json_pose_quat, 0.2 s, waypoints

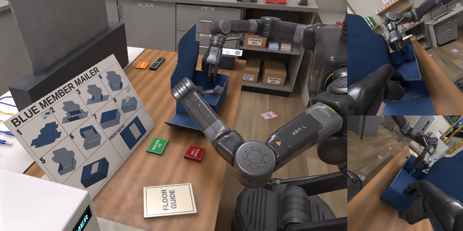R 463 -118 59, 0 7 -100, 5 100 7, 32, tips 15 25 124, 24 71 125, 6 72 126, -10 40 66, -21 39 59. L 463 108 44, -17 -26 -95, -21 95 -22, 0, tips 10 -46 123, 16 -56 126, 7 -45 62, -11 -42 56, -22 -42 51. Base. Camera 300 948 637, 25 -77 -59, -95 -31 0
{"right": {"position": [0.463, -0.118, 0.059], "rotation": [0.002, 0.023, 0.999, 0.036], "gripper": 0.032, "thumb": [0.015, 0.025, 0.124], "index": [0.024, 0.071, 0.125], "middle": [0.006, 0.072, 0.126], "ring": [-0.010, 0.040, 0.066], "little": [-0.021, 0.039, 0.059]}, "left": {"position": [0.463, 0.108, 0.044], "rotation": [0.096, 0.094, -0.983, 0.122], "gripper": 0.000, "thumb": [0.010, -0.046, 0.123], "index": [0.016, -0.056, 0.126], "middle": [0.007, -0.045, 0.062], "ring": [-0.011, -0.042, 0.056], "little": [-0.022, -0.042, 0.051]}, "base": [0.000, 0.000, 0.000]}

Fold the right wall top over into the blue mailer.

{"right": {"position": [0.464, -0.120, 0.046], "rotation": [0.002, 0.022, 1.000, 0.000], "gripper": 0.029, "index": [0.023, 0.069, 0.125], "middle": [0.006, 0.068, 0.126], "ring": [-0.010, 0.040, 0.065], "little": [-0.022, 0.040, 0.058]}, "left": {"position": [0.462, 0.109, 0.030], "rotation": [0.117, 0.095, -0.982, 0.117], "thumb": [0.017, -0.059, 0.117], "index": [0.019, -0.038, 0.118], "middle": [0.006, -0.045, 0.062], "ring": [-0.010, -0.042, 0.056], "little": [-0.021, -0.040, 0.053]}}
